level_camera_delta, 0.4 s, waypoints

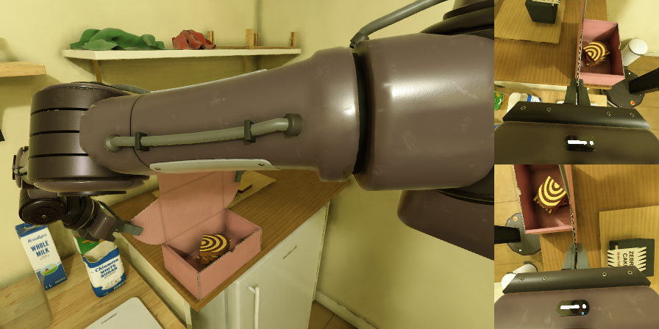R -34 398 769, -24 94 -24, -72 0 69, 2. L -270 407 513, 48 71 52, 74 0 -68, 2. Base. Camera 1472, 0 41 91, 100 0 0

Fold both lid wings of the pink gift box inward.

R510500486500528500498 L518501489500471499498 B500500500
